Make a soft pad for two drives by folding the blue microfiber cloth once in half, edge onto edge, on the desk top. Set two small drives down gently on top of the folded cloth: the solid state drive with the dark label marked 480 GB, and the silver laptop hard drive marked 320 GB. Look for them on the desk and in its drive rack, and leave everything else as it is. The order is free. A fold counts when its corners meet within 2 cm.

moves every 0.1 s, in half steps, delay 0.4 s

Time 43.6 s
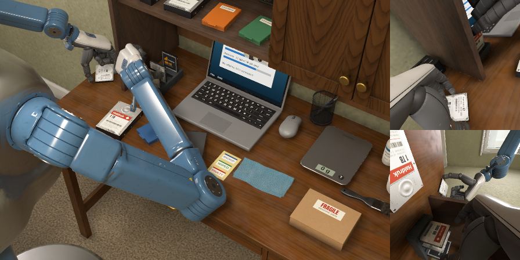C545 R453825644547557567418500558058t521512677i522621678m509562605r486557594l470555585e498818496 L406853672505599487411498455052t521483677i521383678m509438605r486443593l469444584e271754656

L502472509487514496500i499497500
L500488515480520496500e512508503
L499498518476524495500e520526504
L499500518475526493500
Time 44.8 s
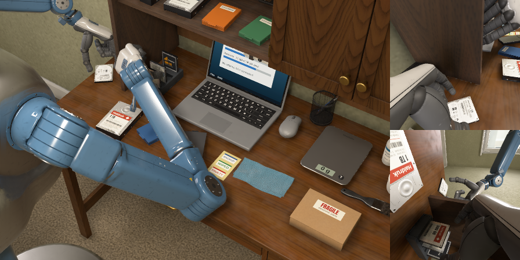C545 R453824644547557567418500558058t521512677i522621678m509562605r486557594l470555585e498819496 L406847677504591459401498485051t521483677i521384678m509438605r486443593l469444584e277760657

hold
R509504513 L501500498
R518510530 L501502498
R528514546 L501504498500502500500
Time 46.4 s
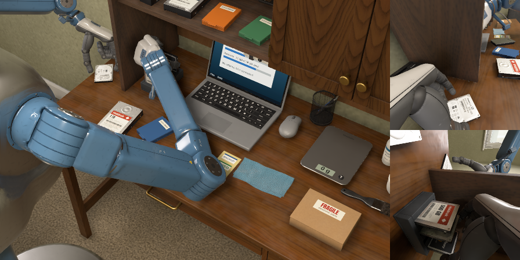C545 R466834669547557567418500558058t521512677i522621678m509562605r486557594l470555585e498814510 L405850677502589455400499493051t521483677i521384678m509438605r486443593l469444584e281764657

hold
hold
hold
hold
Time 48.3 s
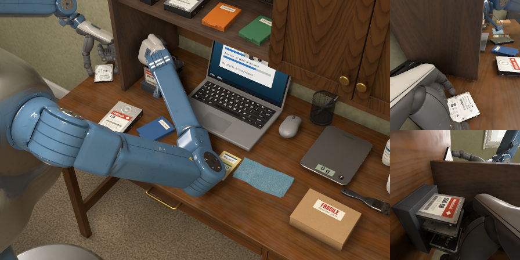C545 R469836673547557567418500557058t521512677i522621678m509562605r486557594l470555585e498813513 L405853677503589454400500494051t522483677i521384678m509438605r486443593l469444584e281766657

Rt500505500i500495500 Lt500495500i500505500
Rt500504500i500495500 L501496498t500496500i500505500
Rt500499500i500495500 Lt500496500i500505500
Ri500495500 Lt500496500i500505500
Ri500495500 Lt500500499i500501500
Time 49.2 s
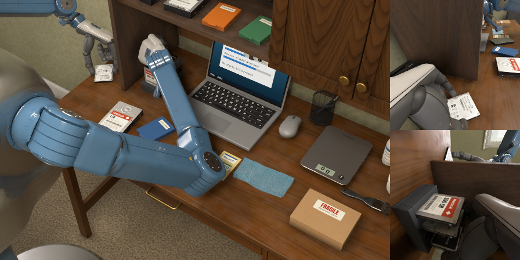C545 R469836673547557567418500557047t521518677i522610678m509562605r486557594l470555585e498812513 L405852677503589454400500494039t521476677i521393678m509438605r486443593l469444584e281766657

Rt501522498i502484497m500499495r500500496l501500496 Lt500494500i500506500m500500498l500499498
Rt502530496i503476495r500500496 Lt500494500i500506500m500500498r500499498l500499498
Rt502527496i503475494m500500495r500500496l501501496 Lt499493499i500507499m500500497r500499498
Rt502529495i503473494m500500495r500500496l501501496 Lt499492499i500508499r500499498l501500498
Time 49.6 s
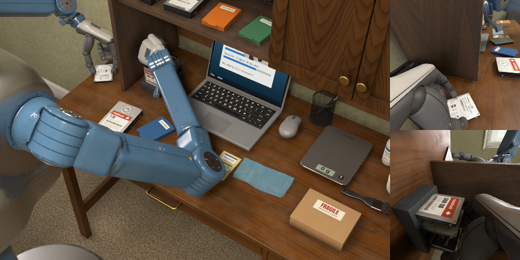C545 R469836673547557567418500557045t522517677i522606678m509562605r486557594l470555585e498812513 L405852677503589454400500493033t522472676i522397677m509438602r486443591l470444582e281765657

Rr500500496 Lt500491499i501509499m500500498r500499498
Rm500500496r500501496l500501497 Lt500490498i501510498m500500498r500499498
Rm500500496r500501496l500501497 Lt500489498i501511498r500500498l500499499
Lt500488498m500500498l500499498
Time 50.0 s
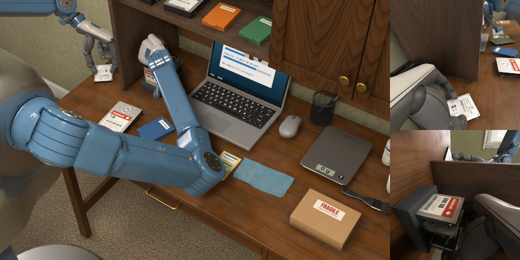C545 R469836673547557567418500557042t522521677i522605678m509562599r486557589l470556580e498812513 L406852677503589454400500493027t522468676i522401677m509438599r486442588l469443580e281765657

Rm500501496r499501496l500501497 Lt500487498i501513497r500500498
hold
Lt500485497i501515497m500499498r499499498
Rm500502498r500502498l500501499
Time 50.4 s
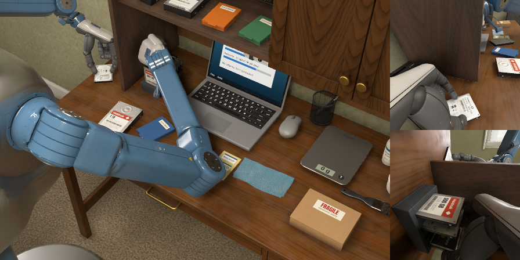C545 R469836673547557567418500557041t522521677i522605678m509562594r486557584l470557576e498812513 L406851677503589454400500493027t522468676i522401678m509438597r486441586l470443578e281765657

Lt500483496i501517496l500499499
hold
Rr499502499 Lt500481496i502519495m500500498r500499498l501500498
Lt501480495r500499498l501500498
Lt501479495i503520495m500500498r500499498
Lt501478495i503521494m500500498
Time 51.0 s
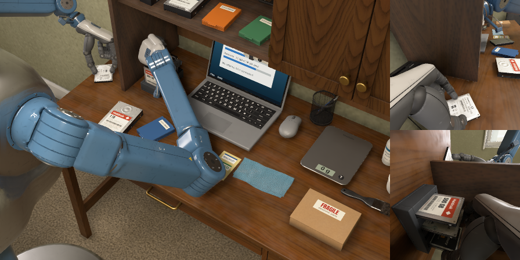C545 R469836673547557567418500557043t522521677i522605678m509564589r486559580l469559573e498812513 L406851677503589454400500494027t522468676i522401678m509437594r485441584l469442576e281765657

Lt501477495i503522494r500499498l500499499
Lt501476494i503523493
R501496498 L499500496
R501486498 L497494495m500499499l500500499
R501474498 L498484493
R499462498 L498470493
R499458496 L498462493
R499458496 L497462495
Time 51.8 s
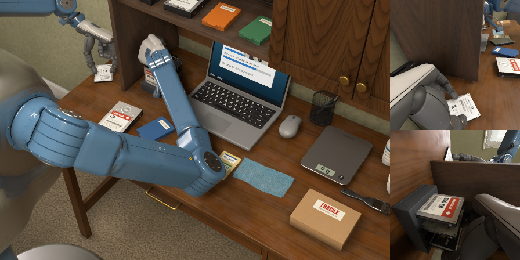C545 R469836673547557567418500557043t522521677i522605678m509564589r485561579l469559572e498812513 L406852677503589454400500493027t523467676i523401678m509437590r486439580l469441573e281765657

R501464498 L497468495
R500476500 L499478496
R501488498
hold
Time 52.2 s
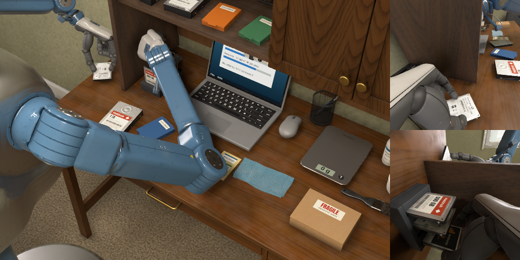C545 R469830673547557567418500557043t522521677i522605678m509564589r485561579l469559572e499810514 L405847676503589455400500493028t522468676i523401678m509436590r486439580l468441572e279764657

hold
hold
R520498483 L497494489500496500500
R541496468 L492492477500494500500
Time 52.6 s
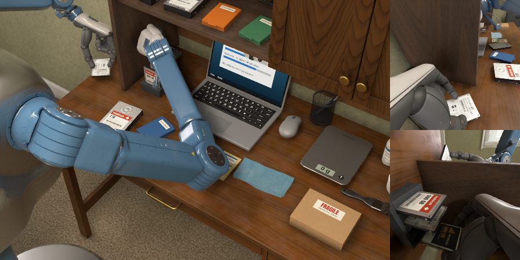C545 R469825673547557567418500557043t522521677i522605678m509564589r485561579l469559572e500809515 L405843676503589455400500493028t522468676i523401678m509436590r486439580l468441572e278762657

R564494454 L489492467500492500500e478486496
R568492447 L488490463502490501500e475484495
R564492433499500502500 L487488461500490500500
R551494419501502504500 L483488458500488500500
R521490400506506508500 L482490455500488500500
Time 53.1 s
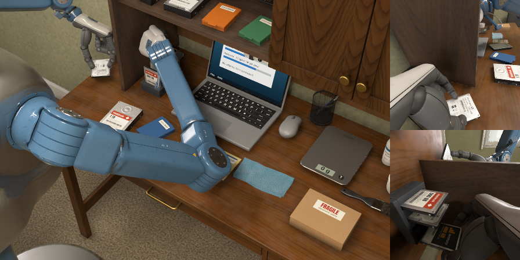C545 R473825670547557567418500558043t522521677i522605678m509564589r485561579l469559572e503808512 L404843674504589454400500491028t522468676i523401678m509436590r486439580l468441572e276761656

R496492386507510511500 L483488453500488500500
R478490379509512513500 L483488451498488499500
R477490381509514513500 L485488452499488498500
R484492385509516517500 L486490454500488500500
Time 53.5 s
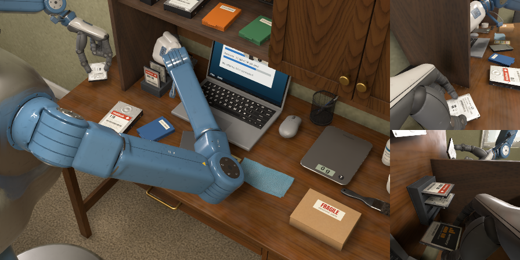C545 R485824658546557567418499558043t522521677i522605678m509564589r485561579l469559572e511803497 L402842667507589455401499484028t522468676i523401678m509436590r486439580l468441572e269758654

R494494388511520520500 L490492455500488500500
R508496396510524524500e465518387 L495492455500488500500
R520498406509526526500e466512396 L497490453498488499500
R530498419510528528500e463510408 L500490452498488499500e490486497
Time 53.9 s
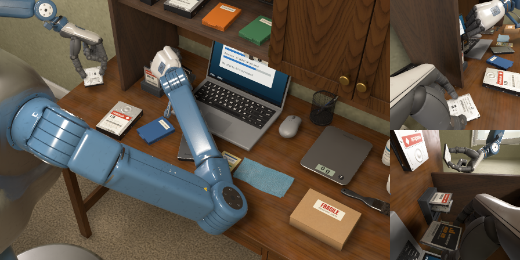C545 R482822635546557568423488563043t522521677i522605678m509564589r485561579l469559572e510808474 L398840658511589456403500476028t522468676i523401678m509436590r486439580l468441572e260755651

R536502429510528530500 L504492451499486502500
R542500437510530530500 L508492450499486502500
R544502442510530530500 L512492452500488500500
R546504445510530530500 L516494453500488500500
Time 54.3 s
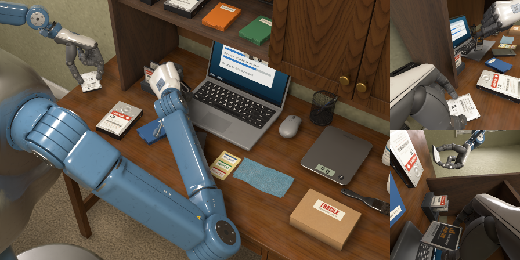C545 R483821615546560565436472571043t522521677i522605678m509564589r485561579l469559572e505810450 L397838649515589457406500467028t522468676i523401678m509436590r486439580l468441572e255753648

R549504448508530529500 L520494454500488500500
R548502450508530529500 L526494455500488500500
R548502450510530530500 L527496458500488500500
R546504449510532528500 L529496459500490500500
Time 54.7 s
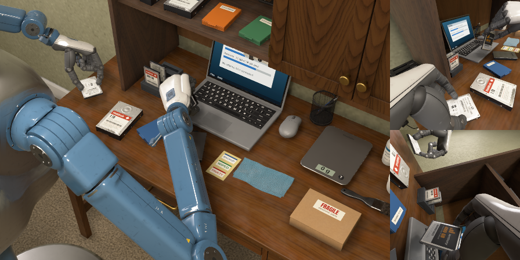C545 R490822602543566562457455578043t522521677i522605678m509564589r485561579l469559572e495813434 L399837640518589458409499458028t522468676i523401678m509436590r486439580l468441572e254751648

R546506449509532528500 L531496459500490500500
R546506451509532528500 L532496464500490500500
R545506453509532528500 L532496464500490500500
R532506464506526521500 L523498473501492498500
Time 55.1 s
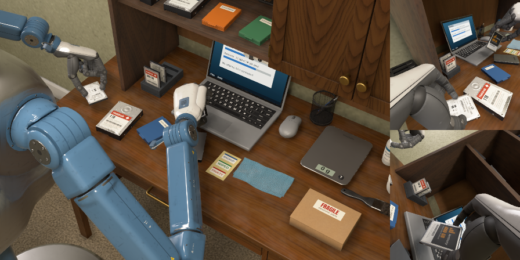C545 R499822592539571558483443581043t522521677i522605678m509564589r485561579l469559572e483818424 L404837632522589460413499450028t522468676i523401678m509436590r486439580l468441572e256754648

L511498484
R504500495
L498498501500500500500
hold
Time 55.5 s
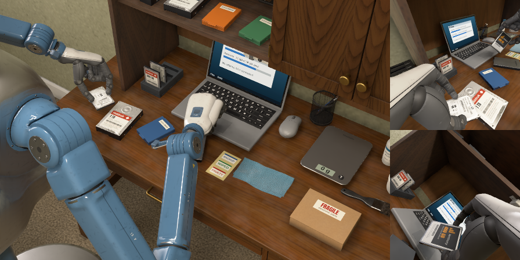C545 R508824582536575556511437577043t522521677i522605678m509564589r485561579l469559572e468825419 L410836625524589462417499444028t522468676i523401678m509436590r486439580l468441572e261760650

R502500494502504501500 L501498496500498500500
R511502484504510507500 L507498490500496500500e515506505
R520504475506518514500 L514498481500496500500e525510507
R531506465507526519500 L519496477500494500500e529516509
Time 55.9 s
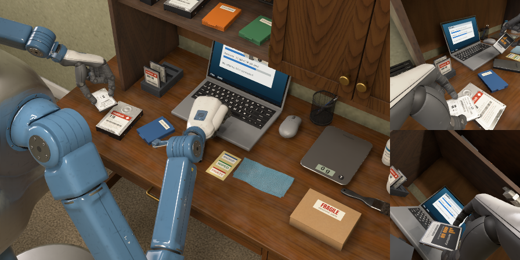C545 R511824580536576554518437576043t522521677i522605678m509564589r485561579l469559572e464828420 L412836623526589462418500443028t522468676i523401678m509436590r486439580l468441572e263762650

R535508460508530521500 L523498471500492500500e531524507
R535508458508532523500 L526498470502492501500
R535508458510532524500 L529496467502492501500
R537510459508532523500 L529498465500490500500
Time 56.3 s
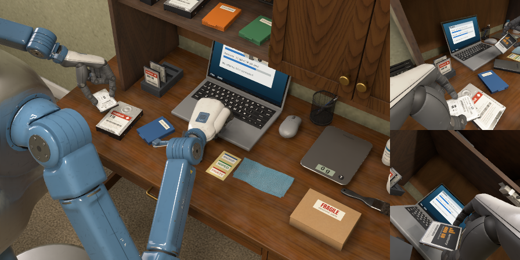C545 R513825578535576554526437573043t522521677i522605678m509564589r485561579l469559572e459831420 L413836622526589463419499441028t522468676i523401678m509436590r486439580l468441572e264763651

R537510459508534521500 L530498463500488500500
R535508460508534521500t503529495i502473494 L532498464500490500500
R534510462508534521500 L532498464500490500500
R534510462506534521500 L532498464500490500500e555532506
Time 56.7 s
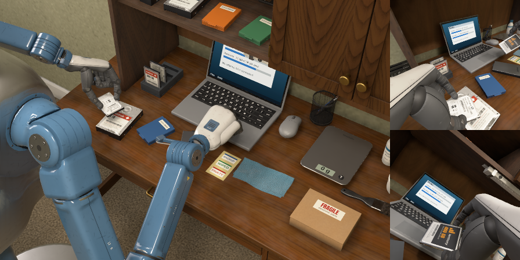C545 R520827570533579552550439561043t522521677i522605678m509564589r485561579l469559572e444838425 L418836616528589465422499437028t522468676i523401678m509436590r486439580l468441572e271768652

R535512460506534521500e467524555 L530496463500490500500e557530504
R532512462506536521500e487514538 L532496464502490501500e560532503
R534510462506536521500e503508526 L532496464502490501500e561534499
R534510464507536519500e511506526 L532496462500490500500e561534497
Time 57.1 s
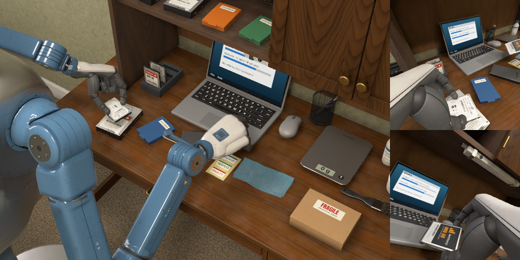C545 R527829562532581550571445544043t522521677i521605678m509564589r485561579l469559572e431844434 L425836610531589466427499431028t522468676i523401678m509436590r486439580l468441572e280776653

R534512462507534519500e516506524 L532498464500490500500e560534495
R534512462506534521500e523504521 L530498463500490500500e562534494
R534510464506534521500e532502520 L529498465500490500500e563532492
R534510464504536520500e533502522 L529496467500490500500e562530489
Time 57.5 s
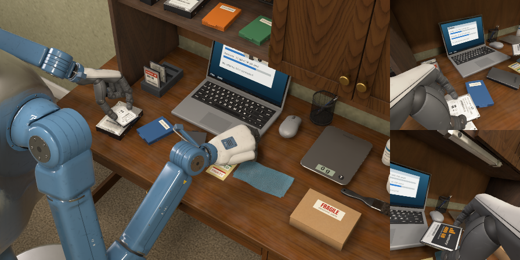C545 R534832555531583547586455523043t522521677i521605678m509564589r485561579l469559572e427847441 L432836603533589469433499426028t522468676i523401678m509436590r486439580l468441572e291782654

R532512464504536520500e528506533 L529498467502490501500e560530489
R532510464504534520500e532504532 L526496468502492501500e558526488
R532512464504534520500e538502528 L524498469500492500500e554524487
R534510464505534518500t501529495e535504537 L522498475500492500500
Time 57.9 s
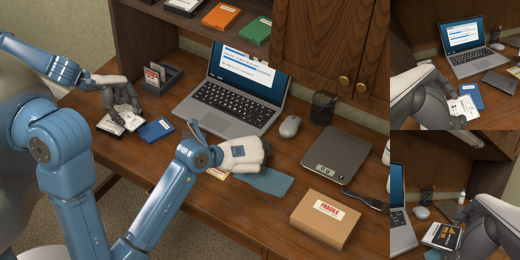C545 R541835548529584545595468499043t522521677i521605678m509564589r485561579l469559572e430848445 L438836596535589471438499422028t522468676i523401678m509436590r486439580l468441572e303789652

R531512465507534519500e528504546 L519498477500494500500
R528510469505532518500e534502539 L516498480500494500500
R525508472503528518500e539496530 L515496479500494500500
R522506475502524513500e541494516 L513498483
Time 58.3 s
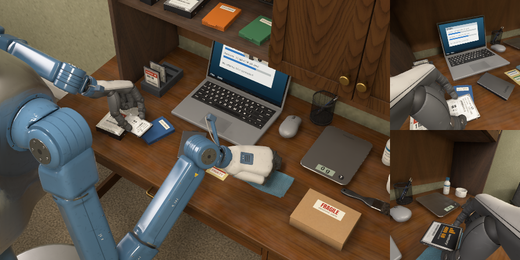C545 R548838540528586542595482476043t522521677i521605678m509564589r485561579l469559572e435848449 L444836590536589474443499418028t522468676i523401678m509436590r486439580l468441572e315794650

R516502482503518511500e531496514 L510496486501496498500
R507500490e518498510 L504498493
hold
hold
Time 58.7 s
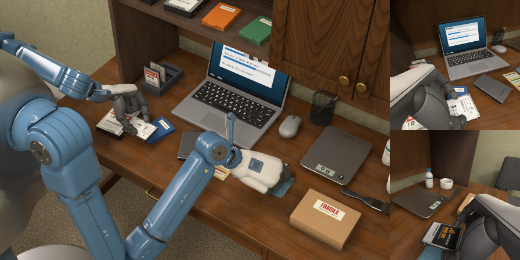C545 R554841534526588541589495455043t522521677i521605678m509564589r485561579l469559572e440849456 L448836586537589475447499415028t522468676i523401678m509436590r486439580l468441572e323798647

hold
R498496499
hold
R496494501 L496498501
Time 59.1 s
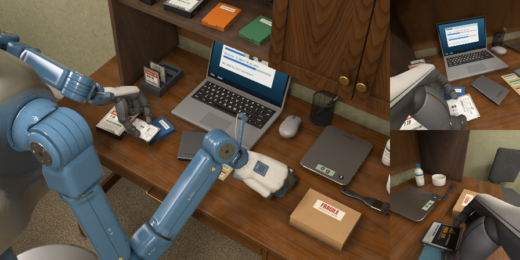C545 R557842531524588540585500448043t522521677i521605678m509564589r485561579l469559572e444848457 L450836584538589476449499414028t522468676i523401678m509436590r486439580l468441572e326799646

hold
hold
hold
R499508498t500528495i504473494
R499520496
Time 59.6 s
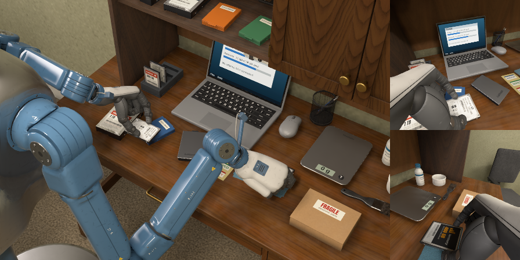C545 R557842531524588540585500448043t522521677i521605678m509564589r485561579l469559572e444848457 L450836584538589476448499414028t522468676i523401678m509436590r486439580l468441572e326799646

R497528495502500499500
R499528498
R497526497503500497500
R499522498
